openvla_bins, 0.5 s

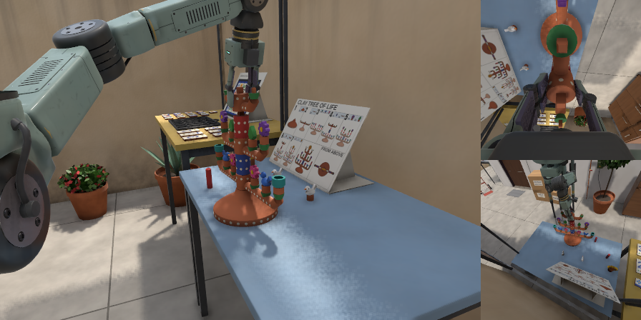R 0 -162 808, -8 84 53, -90 18 -41, 45. Base. Camera 408, -5 -96 -29

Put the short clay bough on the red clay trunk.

128 137 131 128 128 127 72 128 128 128
